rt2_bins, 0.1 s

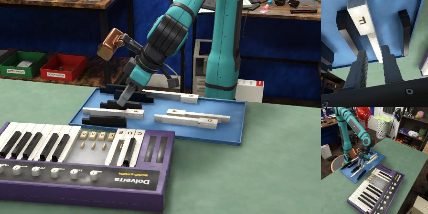R 530 -154 61, 11 -53 -84, 98 19 0, 22. Camera 1556 345 660, -82 -31 -48, -35 94 -1

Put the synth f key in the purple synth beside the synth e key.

0 129 124 126 128 128 128 204
